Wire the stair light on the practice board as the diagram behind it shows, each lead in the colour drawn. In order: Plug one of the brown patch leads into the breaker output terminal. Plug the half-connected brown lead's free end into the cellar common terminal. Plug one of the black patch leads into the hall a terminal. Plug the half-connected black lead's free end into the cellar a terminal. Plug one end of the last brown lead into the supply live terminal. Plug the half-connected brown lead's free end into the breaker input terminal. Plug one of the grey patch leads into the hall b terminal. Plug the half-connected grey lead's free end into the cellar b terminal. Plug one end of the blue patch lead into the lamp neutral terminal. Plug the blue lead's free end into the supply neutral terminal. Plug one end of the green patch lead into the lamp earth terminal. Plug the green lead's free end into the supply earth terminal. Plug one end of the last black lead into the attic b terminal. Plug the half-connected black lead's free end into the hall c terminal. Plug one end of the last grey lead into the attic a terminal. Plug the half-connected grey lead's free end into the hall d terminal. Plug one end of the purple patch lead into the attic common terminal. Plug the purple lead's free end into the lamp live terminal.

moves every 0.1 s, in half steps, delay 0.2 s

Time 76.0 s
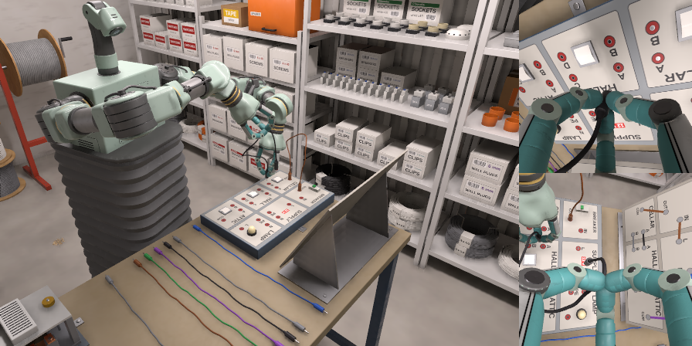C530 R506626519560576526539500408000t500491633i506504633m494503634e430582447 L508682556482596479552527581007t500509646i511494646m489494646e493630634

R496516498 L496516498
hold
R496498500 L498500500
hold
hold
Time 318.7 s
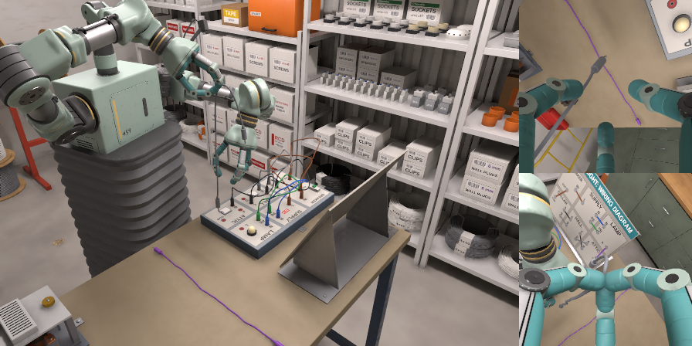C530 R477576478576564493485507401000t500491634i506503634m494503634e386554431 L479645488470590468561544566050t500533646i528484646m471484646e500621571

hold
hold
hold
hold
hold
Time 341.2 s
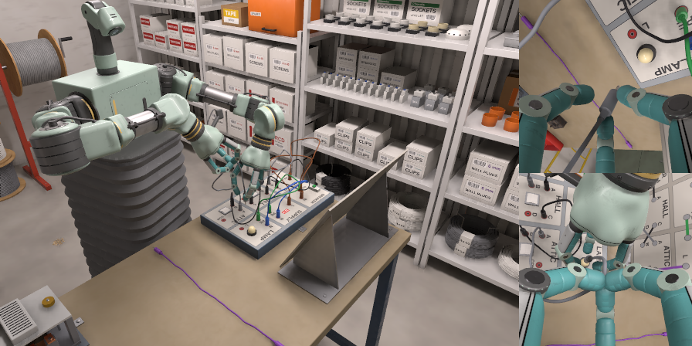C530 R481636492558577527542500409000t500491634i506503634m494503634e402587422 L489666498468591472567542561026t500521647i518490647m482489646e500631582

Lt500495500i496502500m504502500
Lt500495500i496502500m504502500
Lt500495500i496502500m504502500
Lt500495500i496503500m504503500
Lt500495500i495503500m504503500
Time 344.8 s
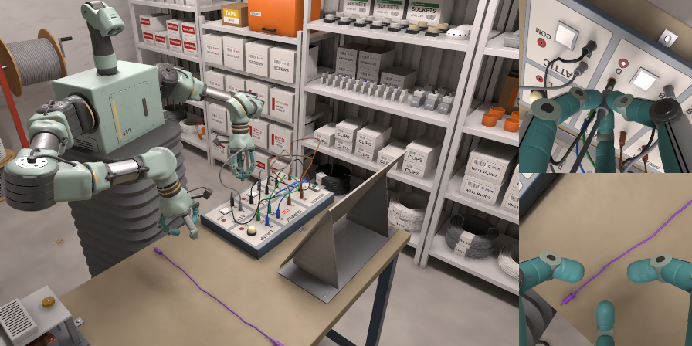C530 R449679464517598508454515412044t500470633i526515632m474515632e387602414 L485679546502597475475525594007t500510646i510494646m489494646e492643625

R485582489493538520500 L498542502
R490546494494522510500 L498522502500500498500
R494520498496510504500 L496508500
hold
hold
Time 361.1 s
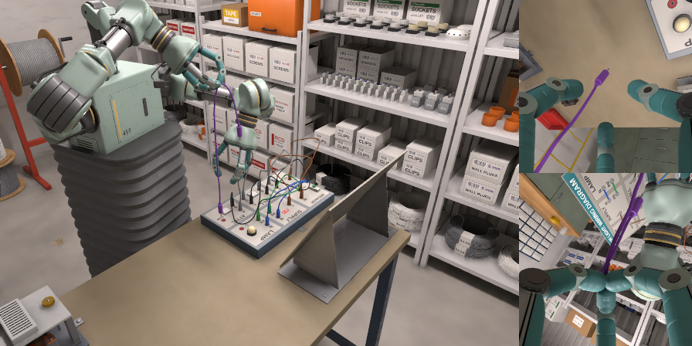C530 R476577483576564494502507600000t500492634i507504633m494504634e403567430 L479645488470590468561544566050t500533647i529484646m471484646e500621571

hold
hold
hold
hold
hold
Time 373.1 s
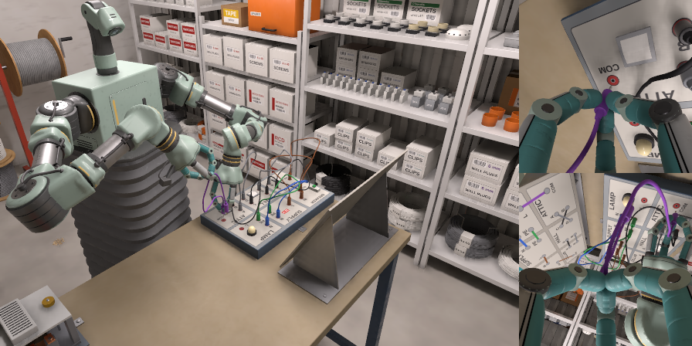C530 R468636477558576527458500591000t500492634i507504633m494504634e387615414 L470690515481595476552530580007t500509645i511494646m489494646e494650596

L498498502
L498500502
L498504500
L498508500
L498510498t500485491i473510481
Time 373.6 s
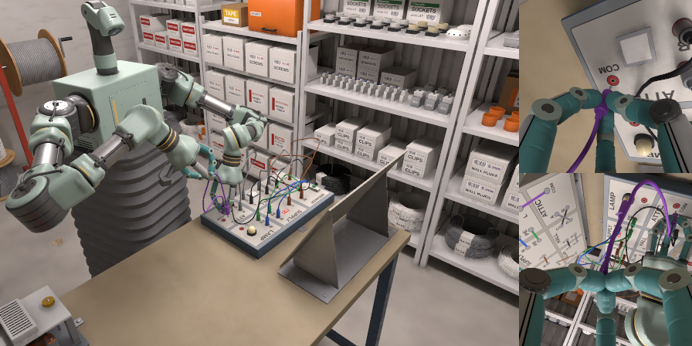C530 R468636477558576527458500591000t500492634i507504633m494504634e387615414 L470690515481595476552530580007t500509645i511494646m489494646e494650596

L498510498
L498510498498500500500
L498510500
L498510502
L500510502
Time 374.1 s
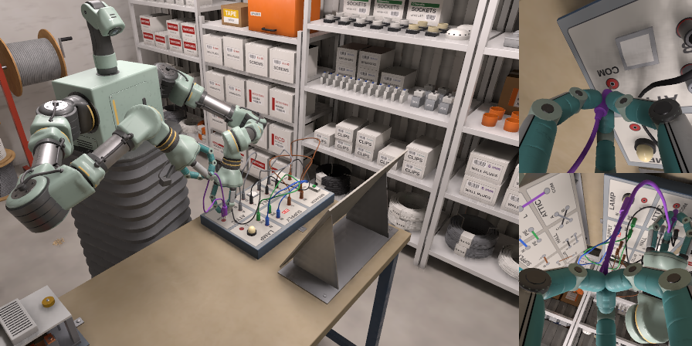C530 R468636477558576527458500591000t500492634i507504633m494504634e387615414 L470693514481595476552530580007t500509645i511494646m489494646e493652596

L500510502
L498512502
L498512502
L498516504
L498514504
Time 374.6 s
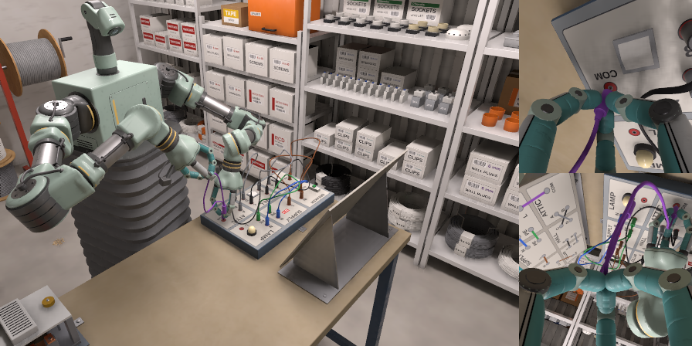C530 R468636477558576527458500591000t500492634i507504633m494504634e387615414 L470695514481595475552531580007t500509645i510493646m489494646e492653597

L496516506t500486493m528511481
L496518506
L496522506
L496524506t500485490i476516482m525516482
L496524506
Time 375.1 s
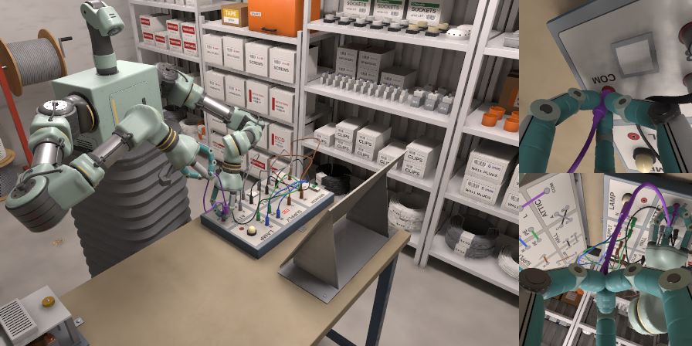C530 R468636477558576527458500591000t500492634i507504633m494504634e387615414 L470697515481595475552531580007t500507645i510492646m489492646e491654598

L494522506
hold
L494520504
hold
hold
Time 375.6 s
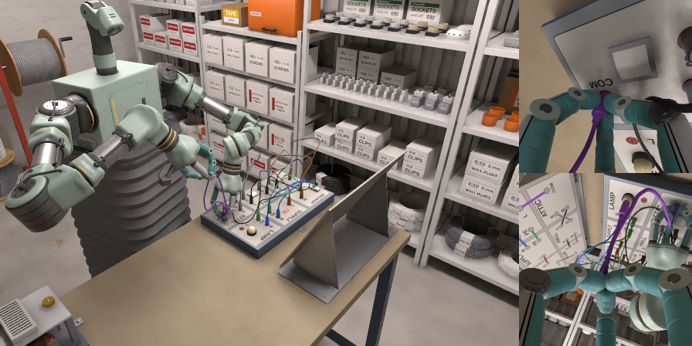C530 R468636477558576527458500591000t500492634i507504633m494504634e387615414 L470698515482595474552532579006t500506644i511493646m489493646e491655599

hold
hold
hold
hold
hold
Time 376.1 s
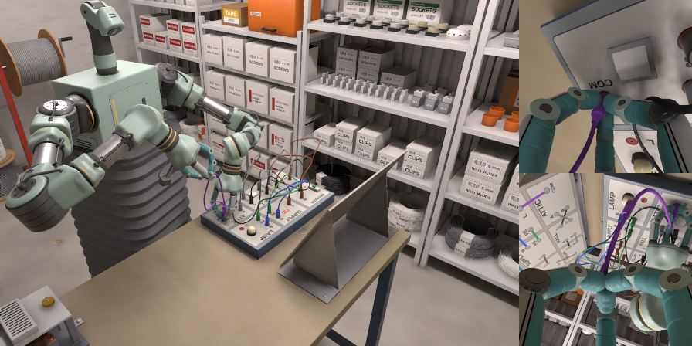C530 R468636477558576527458500591000t500492634i507504633m494504634e387615414 L470699515482595474552532579006t500506643i511493646m489493646e491655599

hold
hold
hold
hold
hold
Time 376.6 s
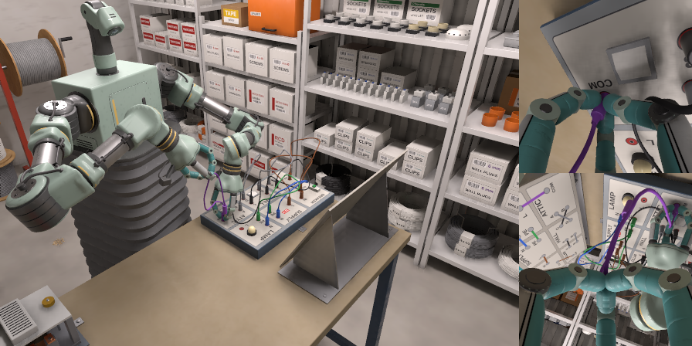C530 R468636477558576527458500591000t500492634i507504633m494504634e387615414 L470699515482595474552532579005t500506643i511493646m489494646e491655599

Lt500491496i478507486m522507485
hold
Lt500512507i499495503m502495503
R498498500 Lt500512506i497497502m503496502
R498498500 L492508496m504496502
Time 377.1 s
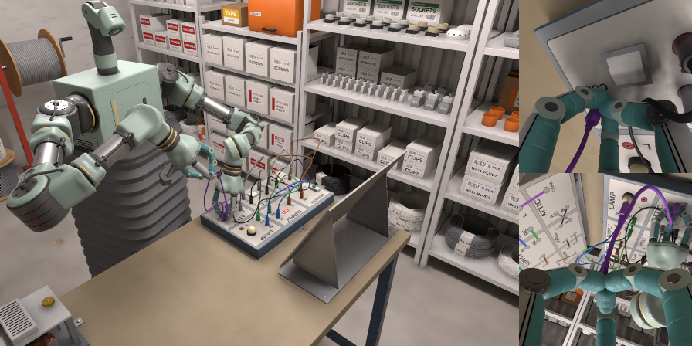C530 R468636478558577527458500591000t500492634i507504633m494504634e387615414 L471700516482595475552531580000t500501641i509500644m491500644e490656599

Li494498500m506496501
Li493499500
Lm507496501
Li492499499
Li491499499m508496500
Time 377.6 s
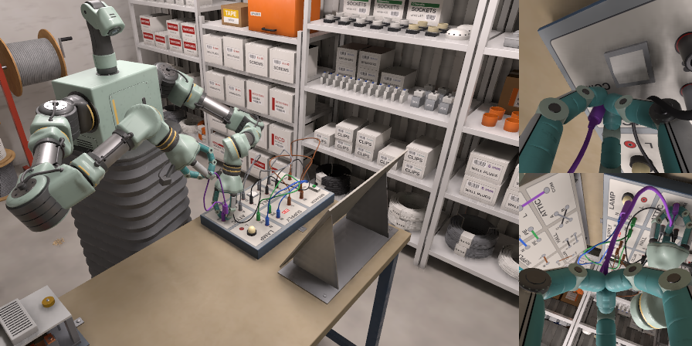C530 R468636477558576527458500591000t500492634i507504633m494504634e387615414 L470699516482595475552531580002t500507643i510500647m490503646e491655599

Li490500499m509496500
Lm510497500
Lt500498499i486502493m514499494
Lt500489495i476508484m524504486
Lt500482490i468512475m532509477
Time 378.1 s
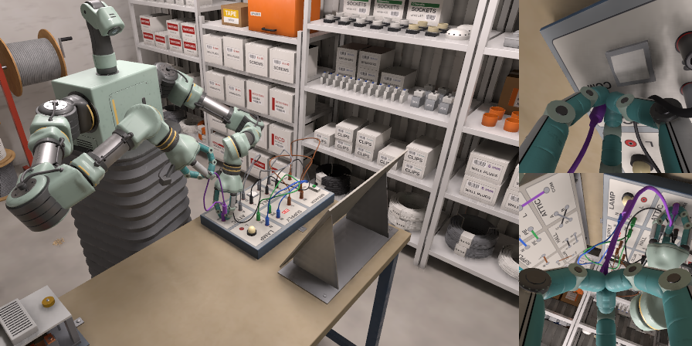C530 R468636478558576527458500591000t500492634i507504633m494504634e387615414 L470699516482595475552531580003t500509645i509501649m490504648e491655599

Lt500484491
Lm531509478
hold
hold
hold
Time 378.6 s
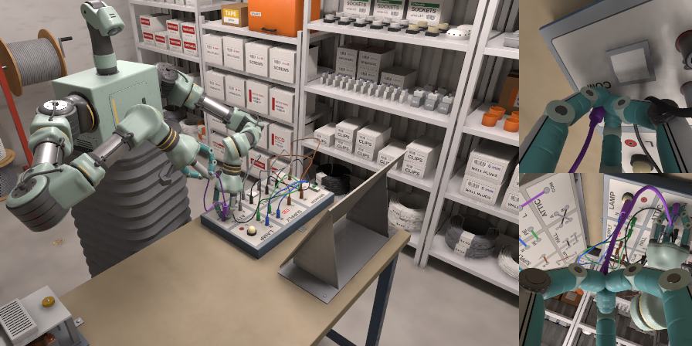C530 R468636477558576527458500591000t500492634i507504633m494504634e387615414 L470699516482595475552531580000t500506644i508501648m491504647e491655599

hold
hold
hold
hold
hold
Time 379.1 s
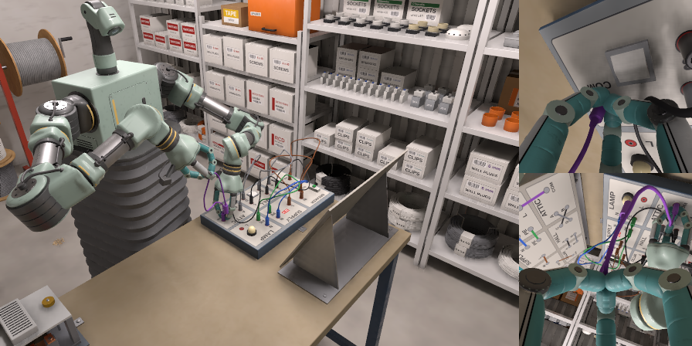C530 R468636477558576527458500591000t500492634i507504633m494504634e387615414 L470699516482595475552531580000t500506644i508501648m491504647e491655599

hold
hold
hold
hold
hold
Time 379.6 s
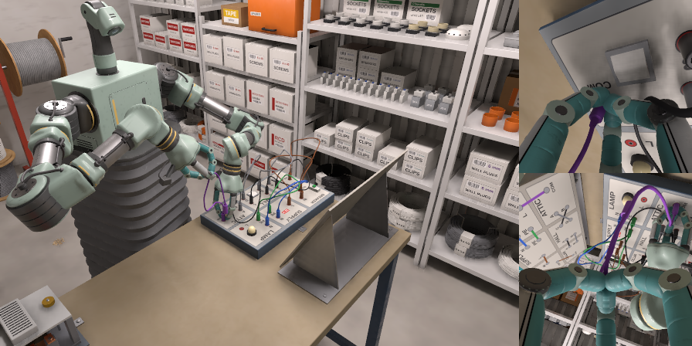C530 R468636477558576527458500591000t500492634i507504633m494504634e387615414 L470699516482595475552531580000t500506644i508501648m491504647e491655599

hold
hold
hold
hold
hold
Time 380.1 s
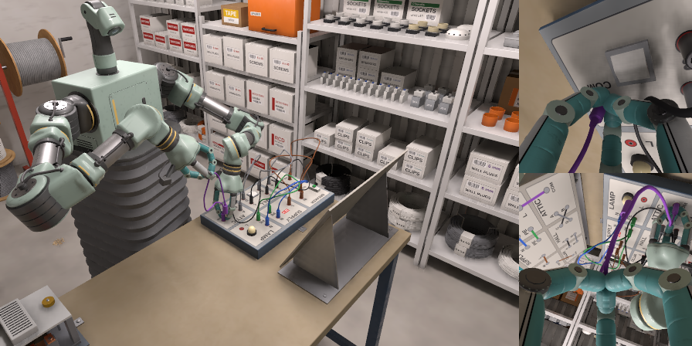C530 R468636477558576527458500591000t500492634i507504633m494504634e387615414 L470699516482595475552531580000t500506644i508501648m491504647e491655599

L494510500t500488493i471512479m527511480
L496506500t500499498i485504489m514503490
L496494502t500514502i506492497m493492498
L498480504t500521503i517487499m484486500
L502460508t500520504i516487500m484487501
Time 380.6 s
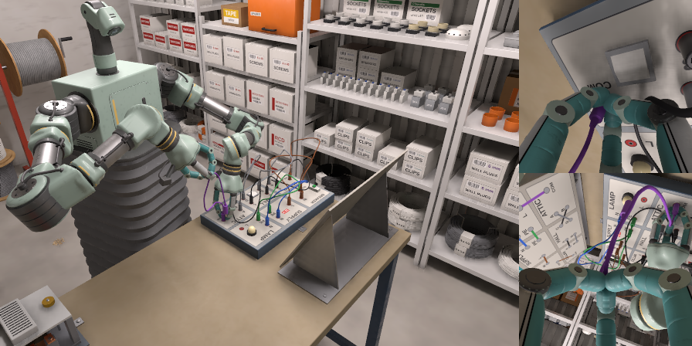C530 R468636477558576527458500591000t500492634i507504633m494504634e387615414 L470699516482595475552531580001t500506644i508501648m490504647e491655599

L507444514t500514502i512489501m489486501
L515430523t500508500i505495500m497492500
L523418529t500502500i501498500m500496500
L534406532t500498500
L539398526500502500500
